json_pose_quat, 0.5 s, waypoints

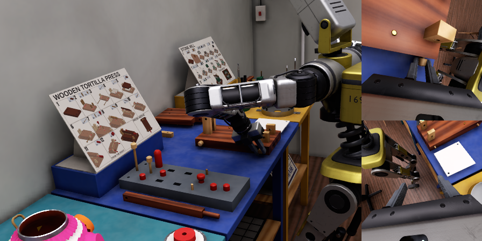R 241 -338 187, 0 65 -76, 100 0 0, 79. L 282 81 27, -25 -45 -86, -89 -24 38, 19. Base. Camera -461 1233 643, 67 -67 -33, -72 -69 -9
{"right": {"position": [0.241, -0.338, 0.187], "rotation": [0.244, -0.666, -0.662, -0.243], "gripper": 0.079}, "left": {"position": [0.282, 0.081, 0.027], "rotation": [0.265, 0.787, -0.557, 0.031], "gripper": 0.019}, "base": [0.000, 0.000, 0.000]}

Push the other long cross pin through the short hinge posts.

{"left": {"position": [0.282, 0.076, 0.026], "gripper": 0.029}}
